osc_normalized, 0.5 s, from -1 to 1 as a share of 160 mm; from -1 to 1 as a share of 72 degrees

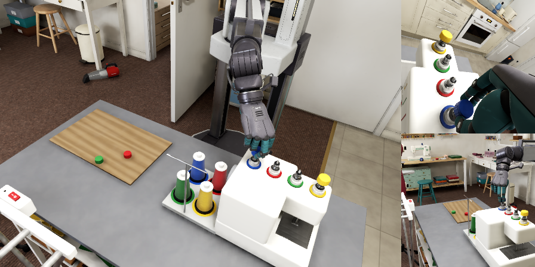R 641 367 276, 0 1 -100, 59 81 0, 22, tips 15 28 122, 23 66 123, 6 64 123, -9 29 69, -17 30 59. Base. Camera 1201 523 798, -65 -39 -65, -56 82 6

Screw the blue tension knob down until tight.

[0.001, -0.002, -0.005, 0.002, 0.002, -0.789, 0.85, 0.000, 0.000, 0.000, 0.000, 0.000, 0.000, 0.000, 0.000, 0.000, 0.001, 0.001, -0.032, 0.005, 0.006, -0.010, 0.000, 0.000, 0.000]
